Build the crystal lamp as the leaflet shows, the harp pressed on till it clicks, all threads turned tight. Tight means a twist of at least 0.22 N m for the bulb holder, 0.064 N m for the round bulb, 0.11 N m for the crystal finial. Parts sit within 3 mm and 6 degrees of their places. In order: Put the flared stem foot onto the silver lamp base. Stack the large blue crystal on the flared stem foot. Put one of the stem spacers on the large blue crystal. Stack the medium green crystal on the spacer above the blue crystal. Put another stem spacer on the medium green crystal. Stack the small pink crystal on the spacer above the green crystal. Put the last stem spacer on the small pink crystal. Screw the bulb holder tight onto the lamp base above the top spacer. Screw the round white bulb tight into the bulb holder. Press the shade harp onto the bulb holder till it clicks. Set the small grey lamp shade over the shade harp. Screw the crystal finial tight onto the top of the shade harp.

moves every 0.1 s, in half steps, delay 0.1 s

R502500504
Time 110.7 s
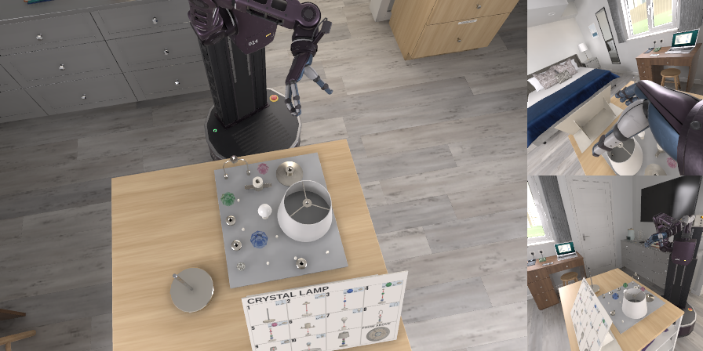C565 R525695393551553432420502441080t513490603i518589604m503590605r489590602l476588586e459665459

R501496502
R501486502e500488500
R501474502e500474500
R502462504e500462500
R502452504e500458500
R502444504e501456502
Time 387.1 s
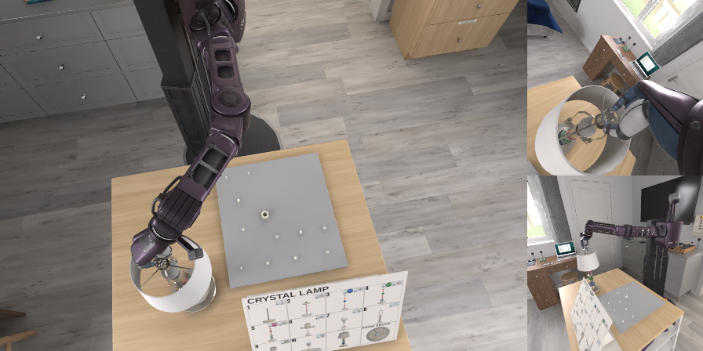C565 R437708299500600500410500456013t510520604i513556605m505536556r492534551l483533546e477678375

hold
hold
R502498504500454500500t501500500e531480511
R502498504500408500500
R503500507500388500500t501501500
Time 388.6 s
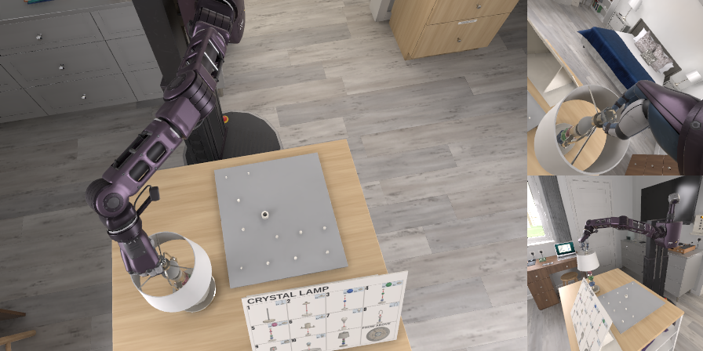C565 R437708299501600501536500407011t512522604i513555605m505536561r492534554l482533549e458665377

R507498506501608502500t502511498i501490497m500500497l501500498
R503498503501614502500t504512497i501488496m500500497r500500498
R505498502501614502500t505513496i502486495r499500498l501500498
R505498502498614501500t504515496i502484495m500500497r499500498l500500498
R504496500498614501500i502485496
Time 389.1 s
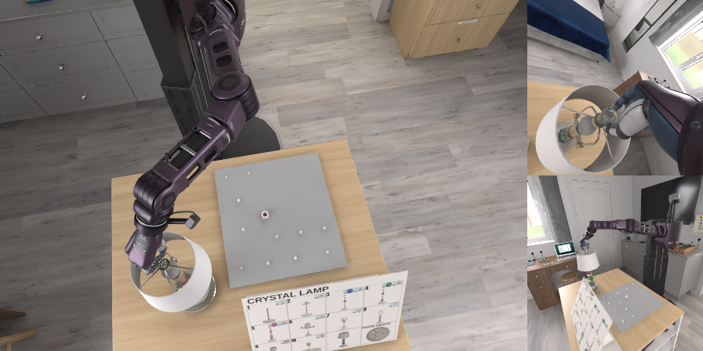C565 R437708300501600501443501418010t511523604i513555605m505536557r492534551l483533546e481669378

R503498501499588503500t502507498i501493498m500500499
R501498502499546503500t501500500i500501500m500500502r501500501l500500501
Rt500498500i500503500m500500502
R503498501500502500500t501498500i500504500
Ri500502500
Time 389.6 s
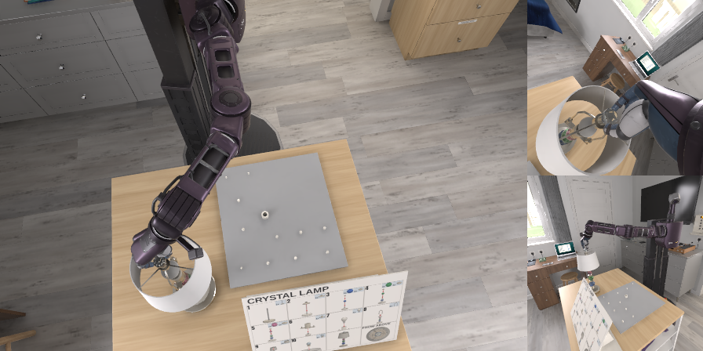C565 R437708299500600500410500456014t509520604i513558605m505536557r492533551l482533546e477678375

hold
Rt501500500
R500498504500470500500t501500500e520486507
R502498504500426500500t501500500
R502498506500396500500t501501500
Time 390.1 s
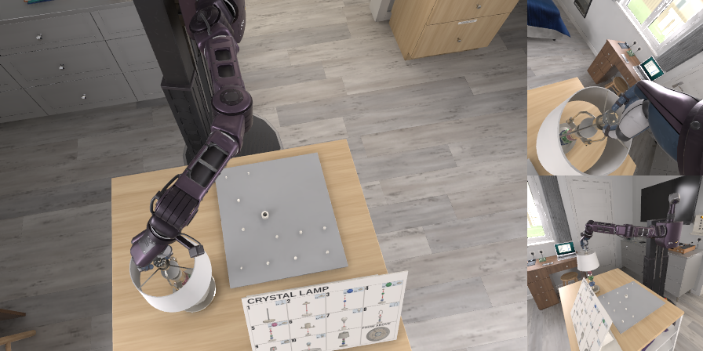C565 R437708299501600501418501443017t511518604i513559605m505536557r492533551l482533546e478676375

R500498506500388500500
R498500505498386501500t501500500i500501500m500500503r499500502l500500501e447438507
R499500503498386501500m500500505r499500503l500500504
R499500503498388501500t501504500i500496500r499500504
R498498501498392501500i500496500
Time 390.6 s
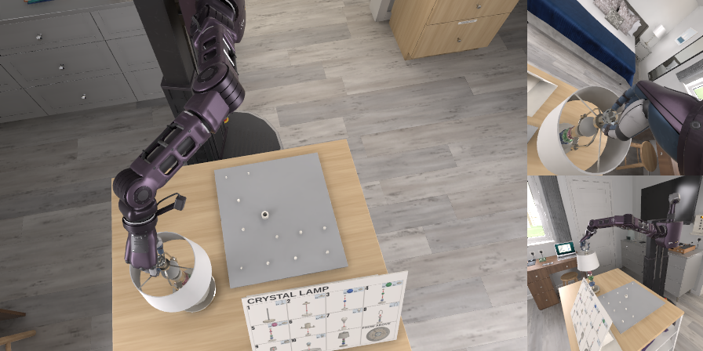C565 R437708299501600501494501400017t512519604i513560605m505536560r492533553l482533547e472662378

R501500502498412501500
R504504505501454502500t500499500i500496500
R504502505501504502500t500505499i501495499r500501499
R504498505500554500500t501512497i502488497m500500498r500500498l500500498
R505498507500588500500t500510498i501492498m500500497r500500497e593476510
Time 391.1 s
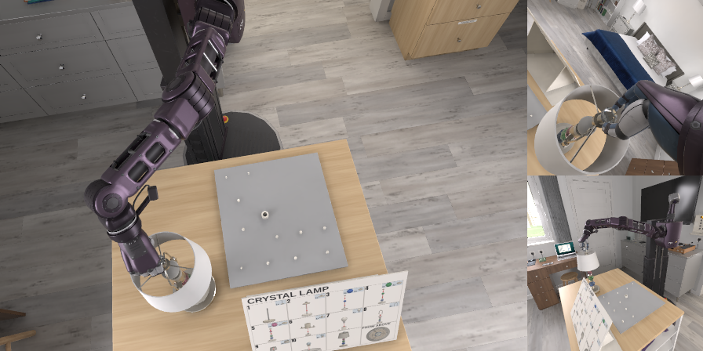C565 R437708299500600500543500410013t512521604i513556605m505536562r491534555l482533550e457665376

R507498506501604502500t501508498l501500498e597494510
R504498505501610502500t503510498i501492498m500500497r500500498l501500498e592522508
R503498503501614502500t504511498i502489497m500500497r500500498
R503498501500616500500t504513497i502487496r500500498l500500498
R503498501500614500500t504514496i502485495m500500497r500500498l500500498
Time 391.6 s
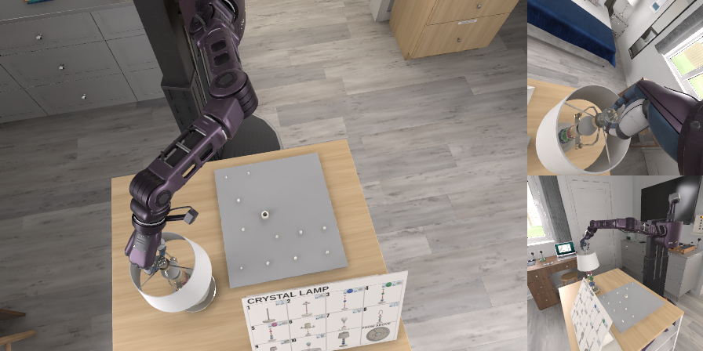C565 R437708300500600501460501408012t511522604i513556605m505536558r492533552l482533547e480667378

R503498501499604503500t503511497i501489497m500500499l500500499
R501498502499566503500t501503499i500497499m500500501r500500501l500500501
R501498502501526502500t500499500i500502500
R501498502500506500500t501497500i500505500
hold
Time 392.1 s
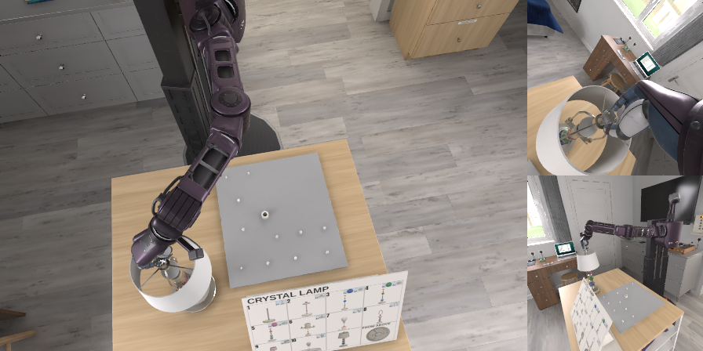C565 R437708299500600501410501456014t510520604i513557605m505536557r492533552l482533547e477678375

hold
hold
R502498504500454500500t501499500m500500503r500500502l500500501
R502498504500408500500m500500504r500500503l501499502e540458518
R503498507500388500500r500500502
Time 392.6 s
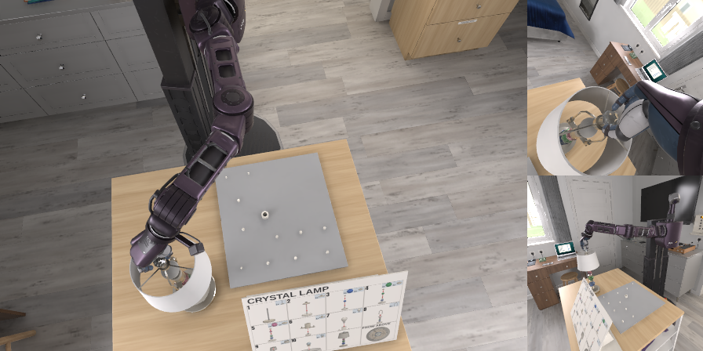C565 R437708299501600501421501438018t512518604i513560605m505536559r492533553l482533547e479677375

R500498506500384500500l500500501
R497500503498386501500i500501500m500500501r500501501l500500501
R498502501498386501500t501504500i500497500m500500501l500500501e410466496
R501500502498390501500
R501498502498394501500r500500501
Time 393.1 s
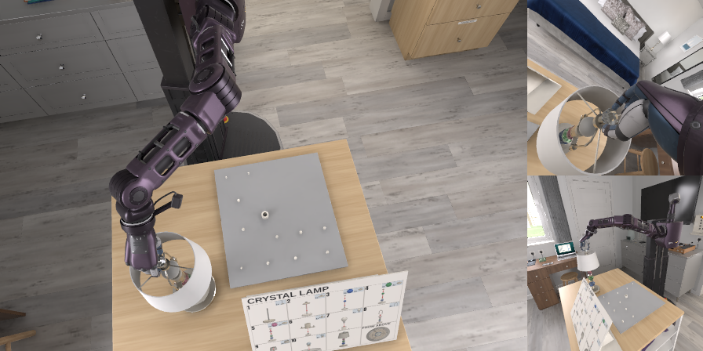C565 R437708299501600501511501401016t512519604i513559605m505536562r492534555l482533550e471662378

R502500504498428501500t500504500i500497500
R504504505500472500500t500499500i500497500
R504498505500528500500i500501500
R504498505500574500500t500505499i500496499r500500499e581474508
R505498507501600502500t501513497i501489497m500500498r500500497l500500498
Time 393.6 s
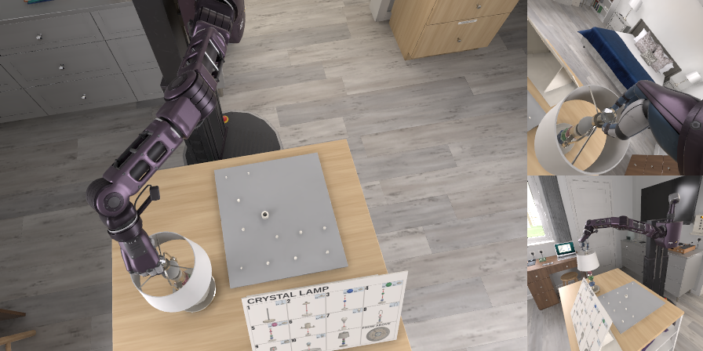C565 R437708299501600500536500407014t513520604i513558605m506536562r492534556l482533550e458665377

R504500505501608502500t501518495i502484495m500500497l501500498
R502500504501614502500t502516496i502484495
R501498502500616500500i503483495m500500497r500500498l501501498
R501498502500614500500m500500497r500500498
R502498499501614502500m500500498
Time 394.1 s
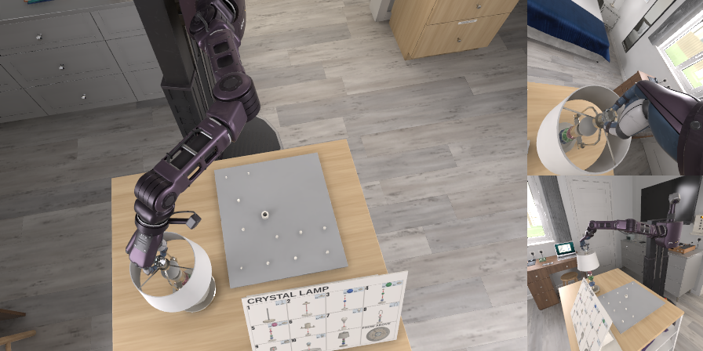C565 R437708299501600501443501418011t512523604i513556605m506536558r492534552l483533547e481669378

R501498502501588502500t502507498i500493498m500499500
R500500504499544503500t502500500i499501500m500500502r500500501l500499501
Rt502499500i499504500
R502498504500502500500t501499500
Rt501499500
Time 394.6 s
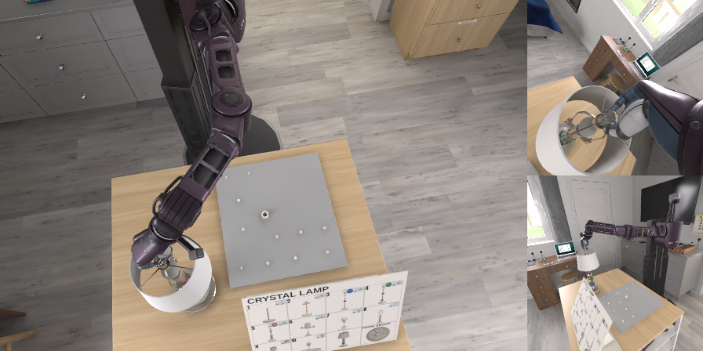C565 R437708299500600500410500456014t511520604i513558605m506536559r492534552l482533547e477678375

hold
hold
R502498504500470500500i500499500e520486507
R503500503500426500500t501501500
R502500506500396500500
